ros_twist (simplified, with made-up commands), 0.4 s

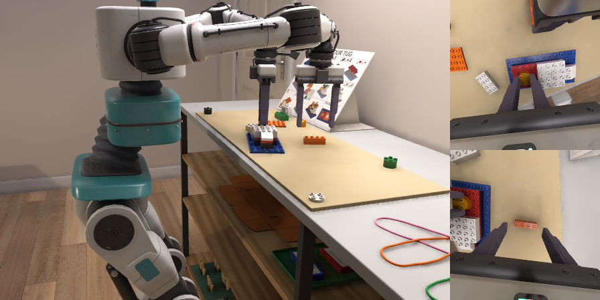R 531 -96 933, 0 0 -100, 96 -30 0, 83. L 399 -13 933, 0 0 -100, -28 -96 0, 24. Base. Camera -67 -1140 1204, 28 91 -29, 96 -29 1

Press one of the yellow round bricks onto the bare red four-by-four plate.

right_twist: {linear: {x: 0.001, y: 0.002, z: -0.072}, angular: {x: 0.00, y: 0.00, z: 0.00}}
right_gripper: {position: 0.083}
left_twist: {linear: {x: 0.000, y: 0.000, z: 0.027}, angular: {x: 0.00, y: 0.00, z: 0.00}}
left_gripper: {position: 0.013}
cmd_vel: {linear: {x: 0.000, y: 0.000}, angular: {z: 0.000}}
